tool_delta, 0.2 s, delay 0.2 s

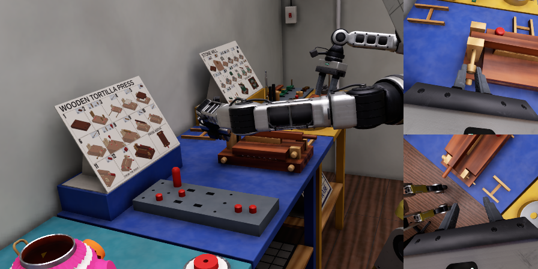R 422 410 1542, -31 94 -14, -41 0 91, 56. L 35 531 1489, 25 71 66, 88 13 -47, 19. Base. Camera 643, -3 33 95, 100 9 0

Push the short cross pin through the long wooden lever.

R500500500 L507500507500500500481 B500500500
